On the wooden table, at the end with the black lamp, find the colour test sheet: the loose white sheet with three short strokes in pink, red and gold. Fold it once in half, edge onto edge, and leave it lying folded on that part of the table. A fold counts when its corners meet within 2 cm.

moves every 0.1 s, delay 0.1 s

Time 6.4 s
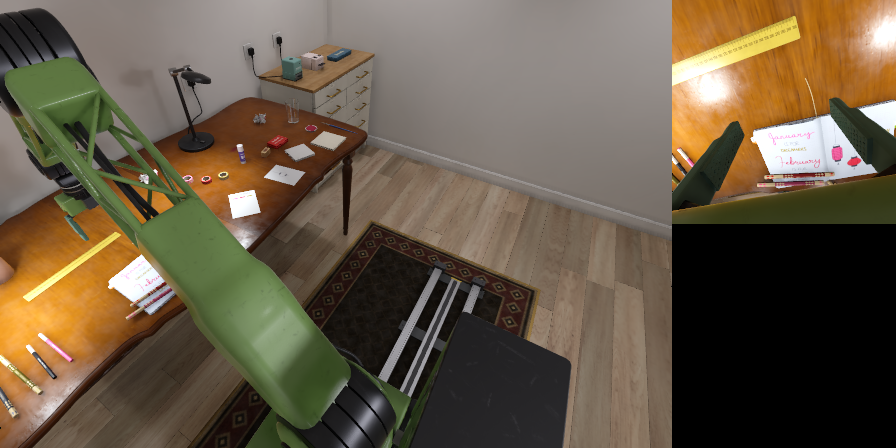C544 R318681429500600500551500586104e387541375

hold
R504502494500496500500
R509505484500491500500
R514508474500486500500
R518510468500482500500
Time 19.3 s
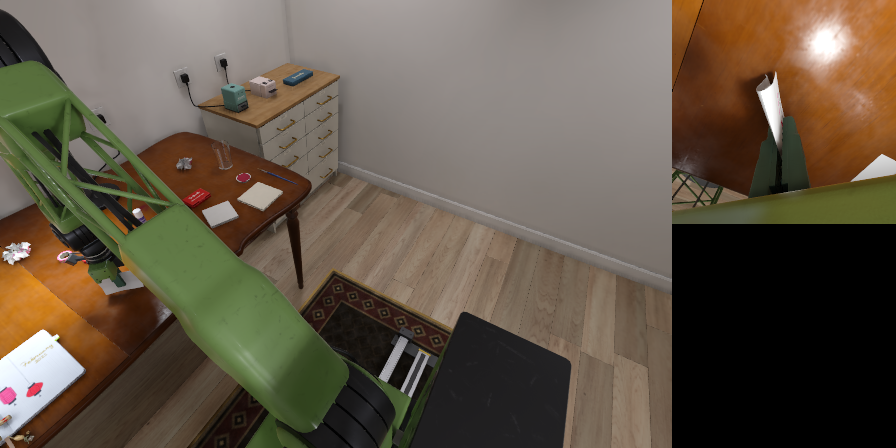C544 R340708392500600500465500594002e381539365

R509500502495498497500
R516499505490495494500
R519498506487493493500
R519498505486493492500
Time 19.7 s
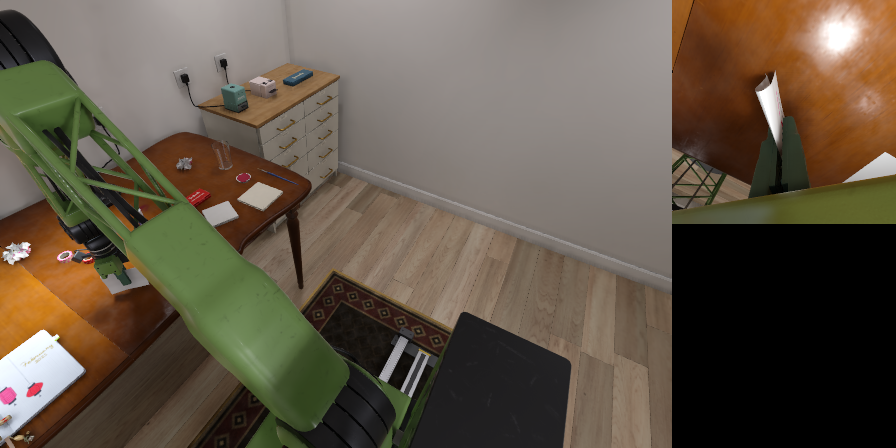C544 R346707393508599488460514590002e384541371

R520499505486493492500
R519500504486493492500
R518500505487493492500
R517500505487493492500
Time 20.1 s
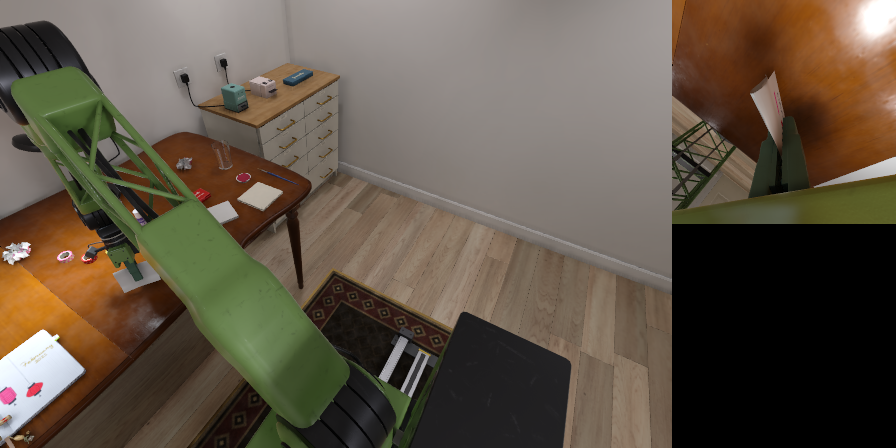C544 R354707396522593470454537581002e385547379

R516501504487493492500
R516501504487494492500
R514502503487494492500
R513502503487493493500
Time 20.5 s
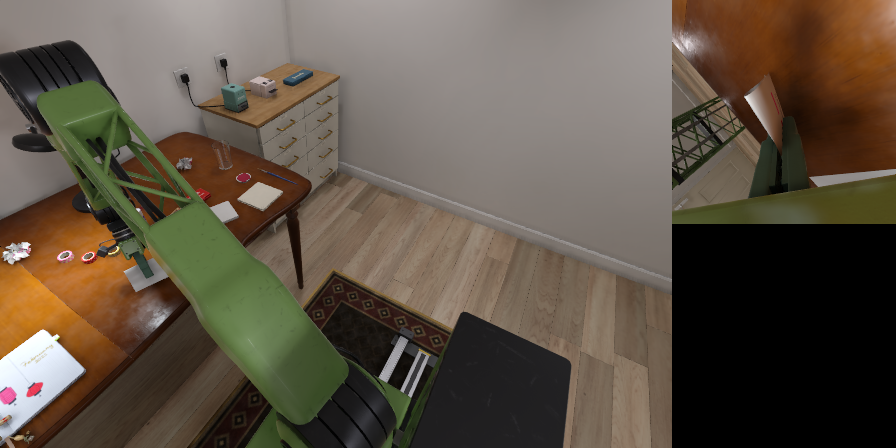C544 R361707397536582456452557567002e384557386

R511503502487493493500
R510503503487494493500
R503507505492496495500
R497510506
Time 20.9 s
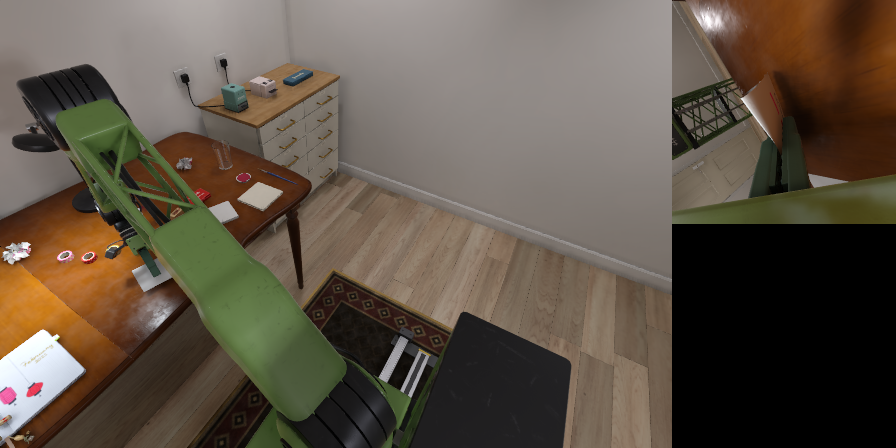C544 R365709399548570446453572552002e382568391

R493509507
R493508507
R496505505
hold
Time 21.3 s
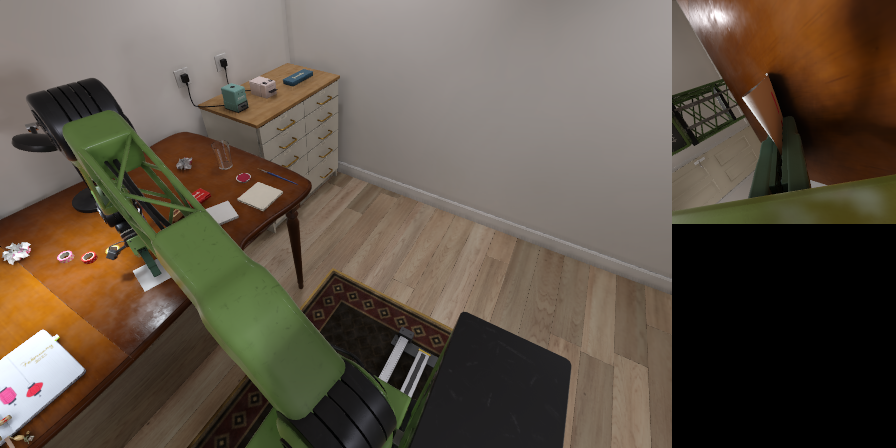C544 R362712402548570447453572552002e381573393

hold
hold
R500496499500500500516
R501491499500500500534
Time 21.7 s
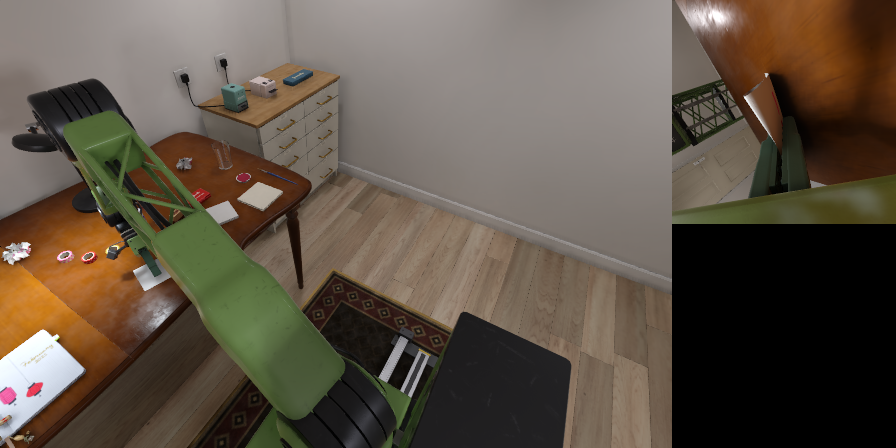C544 R362711402548570447453572552002e381572392

R500489500
R498490502500500500540
R495491506
R491492510500500500518
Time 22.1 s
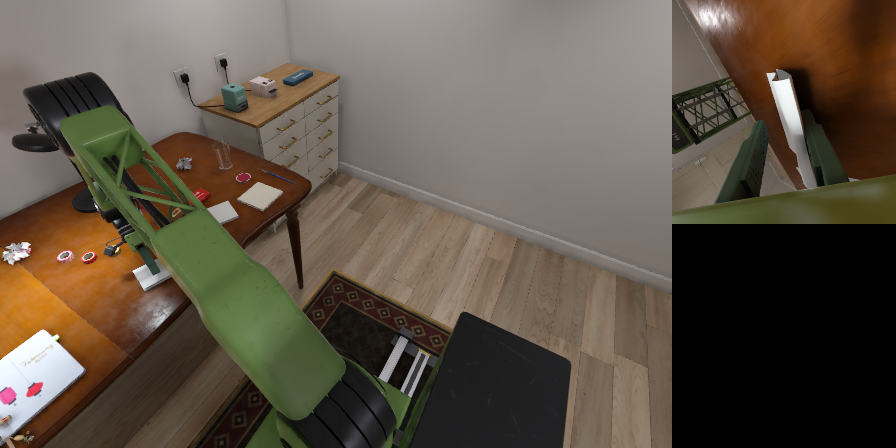C544 R361707403548570447453571552050e382569392

R487493515
R484494519500500500505
R483492520
R485489517500500500514
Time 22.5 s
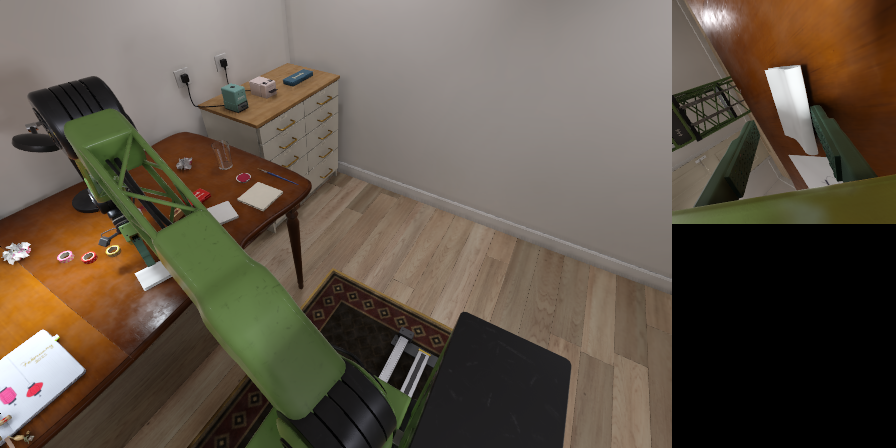C544 R354704410548570447453571552061e381573393

R490485511505500505500
R495484505511500509522
R498482502513500511500
R498486502513500512522
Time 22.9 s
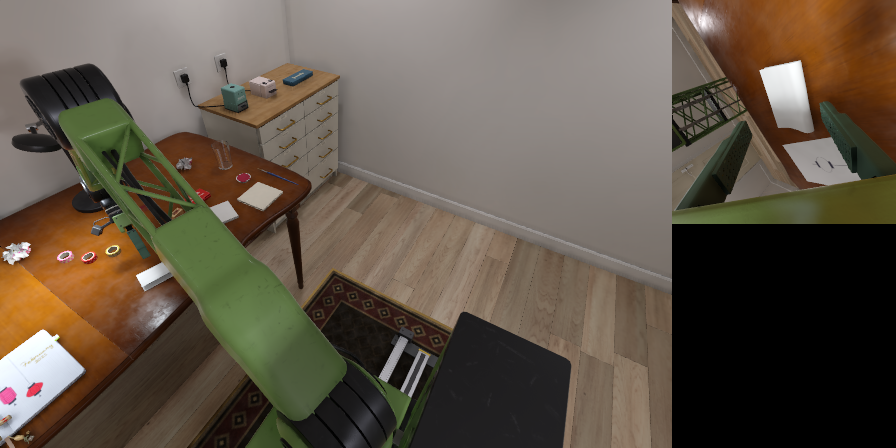C544 R351697414539581456446559560090e385561390

R499489502514500512500
R499490501514500512500
R499493501513500511500
R500494501513500511500
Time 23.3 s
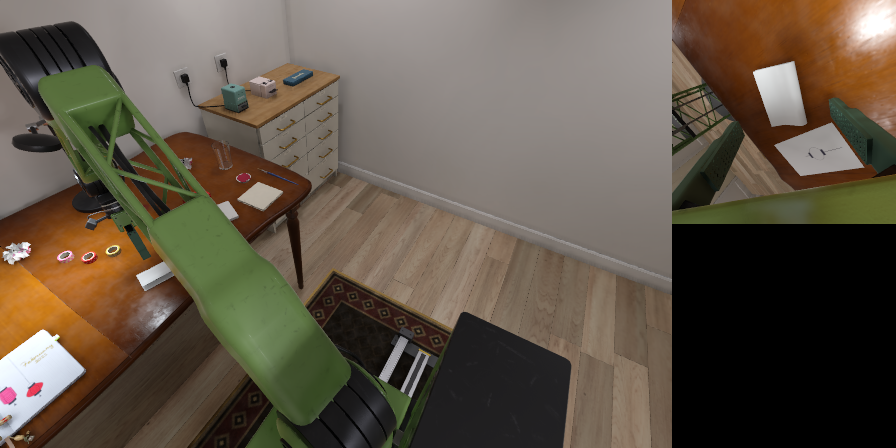C544 R351693414523594474437535570104e391544383

R500495499514500511500
R501497499514500512500
R501498499513500512500
R502499499512500510500
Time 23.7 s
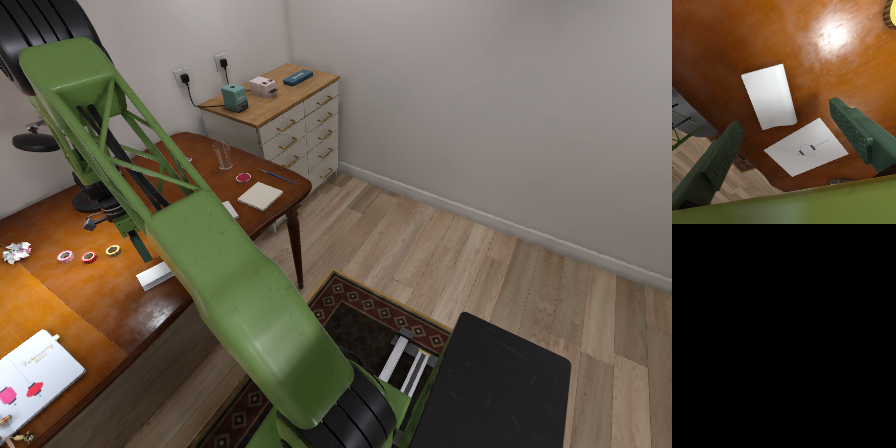C544 R351691414506600493433509574104e396532376

R501499499508500506500
hold
hold
hold
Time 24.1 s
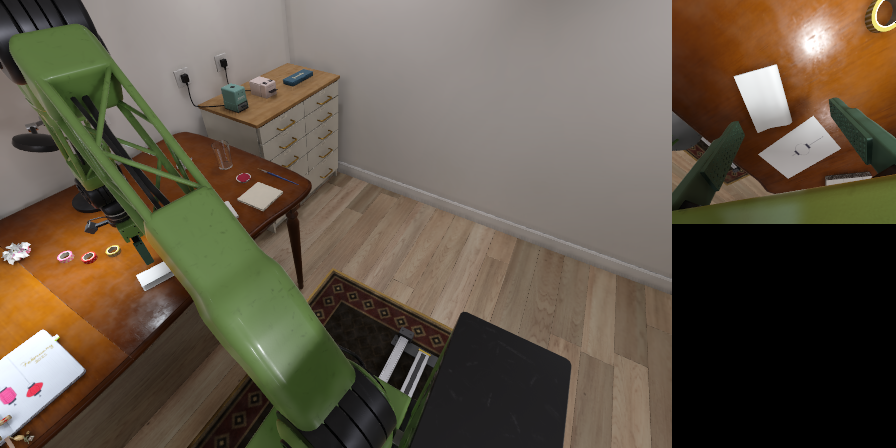C544 R352691414500600500433500574104e397529374

hold
hold
hold
hold
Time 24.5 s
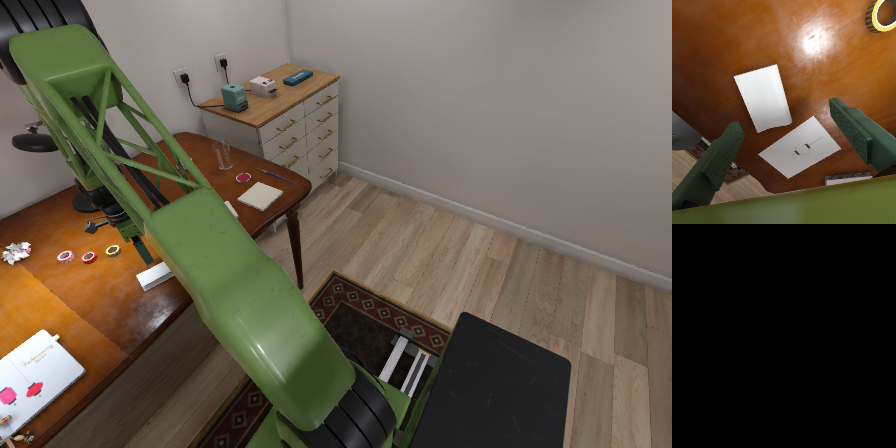C544 R351691414500600500433500574104e397529375

hold
hold
hold
hold
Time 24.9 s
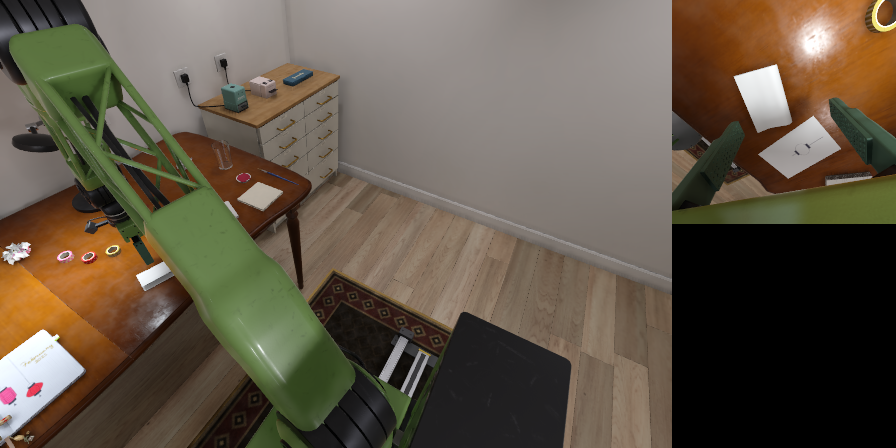C544 R351691414500600500433500574104e397529375

done
